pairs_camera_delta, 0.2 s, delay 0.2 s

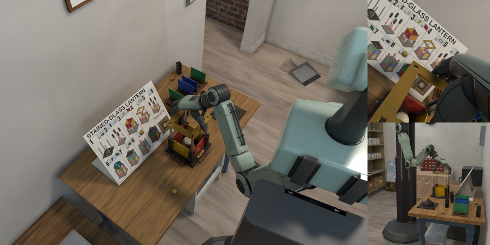R 19 -7 1338, 0 62 79, -81 -46 36, 115, tips 18 -27 140, 28 136 144, 6 135 145, -16 135 140. Base. Camera 1285, 1 -61 -79

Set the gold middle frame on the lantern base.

position x=+2 y=+1 z=+8 rotation rx=+0.5 ry=+0.1 rz=+0.1 thumb thumb_x=-3 thumb_y=+13 thumb_z=+4 index index_x=-1 index_y=-16 index_z=+5 middle middle_x=+0 middle_y=-7 middle_z=+2 ring ring_x=+0 ring_y=-4 ring_z=+1 | base forward=+0 left=+0 turn_left=+0.0
